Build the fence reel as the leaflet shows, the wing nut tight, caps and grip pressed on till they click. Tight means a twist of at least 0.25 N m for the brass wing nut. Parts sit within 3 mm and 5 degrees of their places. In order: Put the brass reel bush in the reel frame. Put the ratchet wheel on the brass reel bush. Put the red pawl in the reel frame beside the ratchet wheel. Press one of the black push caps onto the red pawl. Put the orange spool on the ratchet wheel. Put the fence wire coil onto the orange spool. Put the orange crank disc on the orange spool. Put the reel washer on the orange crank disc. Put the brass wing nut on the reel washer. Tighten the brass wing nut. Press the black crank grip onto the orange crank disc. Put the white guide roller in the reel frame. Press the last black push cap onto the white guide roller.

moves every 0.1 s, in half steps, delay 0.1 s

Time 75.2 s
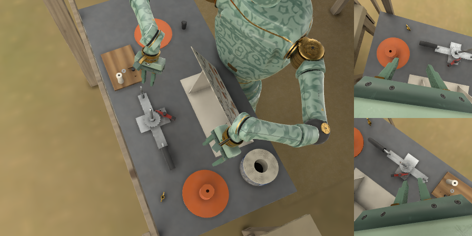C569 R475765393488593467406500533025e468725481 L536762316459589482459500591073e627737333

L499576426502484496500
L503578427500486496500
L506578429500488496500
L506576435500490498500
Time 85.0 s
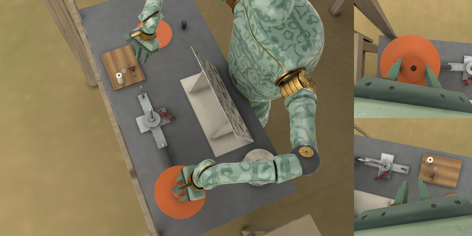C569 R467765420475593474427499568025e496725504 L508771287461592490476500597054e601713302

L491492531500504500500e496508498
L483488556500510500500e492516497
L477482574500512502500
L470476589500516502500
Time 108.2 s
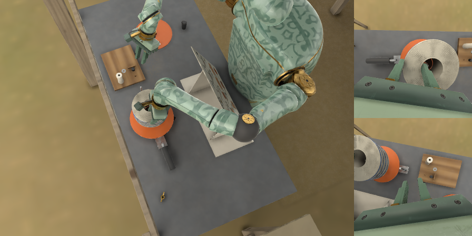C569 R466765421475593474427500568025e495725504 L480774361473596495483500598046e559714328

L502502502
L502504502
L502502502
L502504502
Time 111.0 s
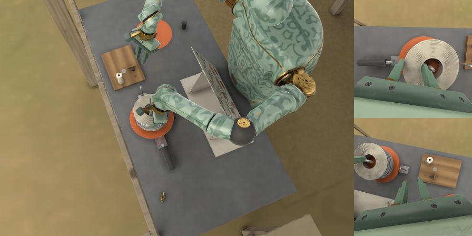C569 R466765421475593474427500568025e495725504 L480785360472596495483500598046e558721327

L502502502
L502502502
L502504502
L502502502
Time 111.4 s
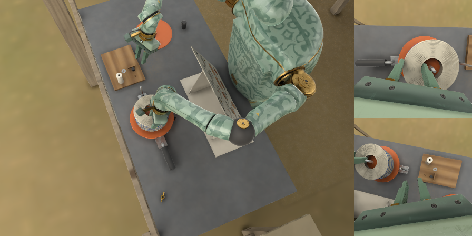C569 R466765421475593474427500568025e495725504 L480787360473596495483500598046e557722327

L502502502
L502502502
L502504502
hold
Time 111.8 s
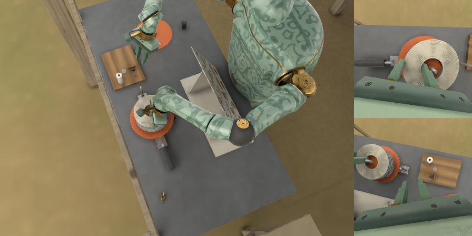C569 R466765421475593474427499568025e495725504 L480788360472596495483500598046e557722327

hold
L502504502500500498500
L502502502
L500502502
L500502504
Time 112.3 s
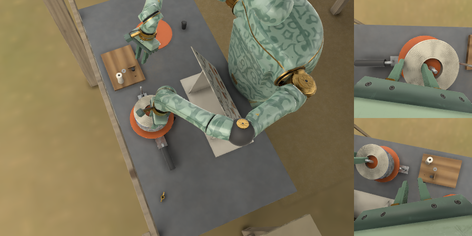C569 R466765421475593474427500568025e495725504 L480788360473596495483500598046e557722327

L502502504
L504502504
L506502501
L504502500
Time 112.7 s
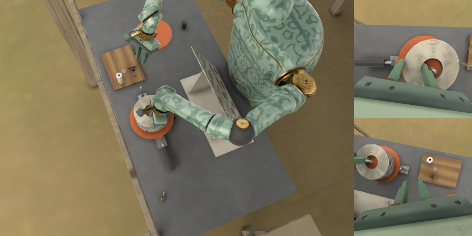C569 R466765421475593474427500568025e495725504 L480788360473596495482500598046e557722327

hold
L502502500
hold
L500502500
L498502500
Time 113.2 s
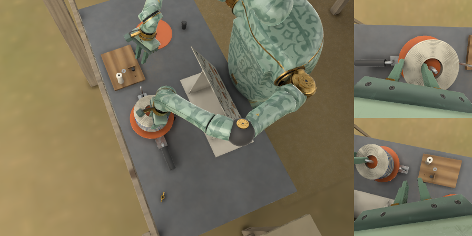C569 R466765421475593474427500568025e495725504 L480788360473596495482500598046e557722327

L498502502
L500502504
L500502504
L500502504
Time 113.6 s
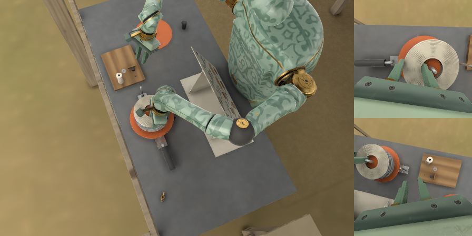C569 R466765421475593474427499568025e495725504 L480788360473596495483500598046e557722327

L501502506
L503502506
hold
L505500508
L507500507
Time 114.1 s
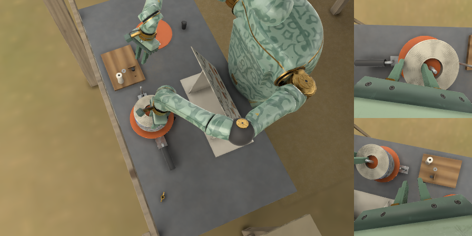C569 R466765421475593474427499568025e495725504 L480788360473596495482500598046e557722327

hold
L507502505
L509502505
L508502503
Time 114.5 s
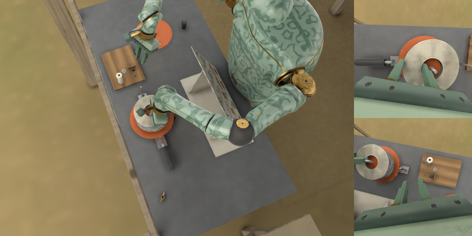C569 R466765421475593474427500568025e495725504 L480788361472596494482500598046e557722327

L508502503
L508500499
L506502499
L506502497
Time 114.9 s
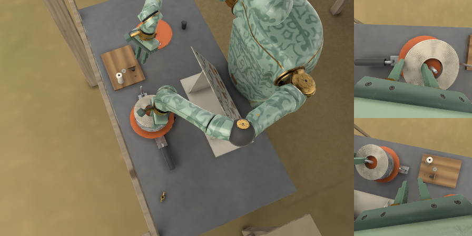C569 R466765421475593474427500568025e495725504 L481788360472596495482500598046e558722326

L502502496
L500502496
L500502496
L498502496
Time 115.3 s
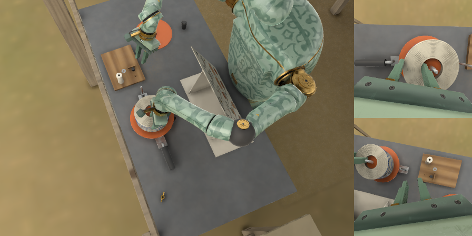C569 R466765421475593474427500568025e495725504 L481788360473596496483500598046e557722326

L496502496
L494502497
L496502498
L496502500
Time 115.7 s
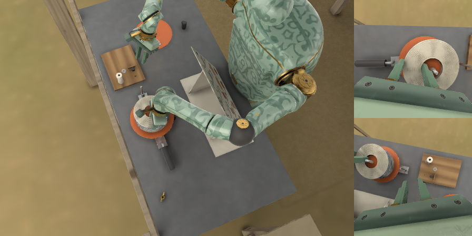C569 R466765421475593474427499568025e495725504 L480788360474596496483500599046e557723327

L496502502
L496502504
L495502507
L497502508
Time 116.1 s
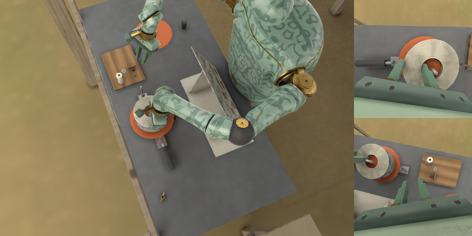C569 R466765421475593474427499568025e495725504 L480788360474596495483500599046e557722328

hold
L499500508
L499500510
L501502512
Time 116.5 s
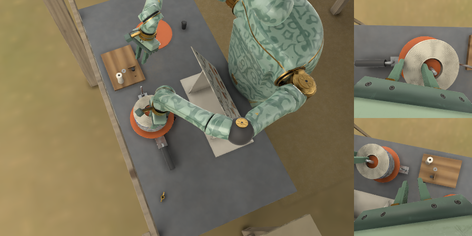C569 R466765421475593474427499568025e495725504 L480788360474596495483501598046e556722328

L501500512
L503500512
hold
L505502510
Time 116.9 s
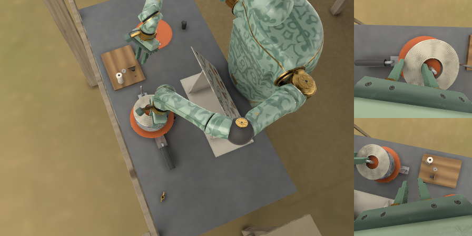C569 R466765421475593474427499568025e495725504 L480788361473596494482501598046e556722328

L507500507
L507500505
L507500505
L508500503
